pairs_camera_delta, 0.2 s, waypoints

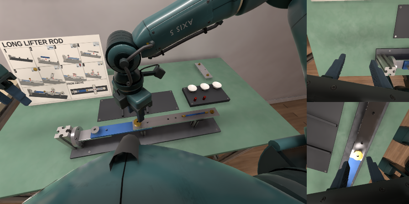R -57 38 387, 0 64 77, 69 56 -47, 40. L -429 -5 369, 0 64 77, 100 6 -4, 57. Base. Head -10 50. Camera 486, 0 -64 -77

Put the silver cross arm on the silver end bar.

R: position x=+0 y=+0 z=+0 | L: position x=+0 y=+0 z=+0 | base forward=+0 left=-1 turn_left=+0.1
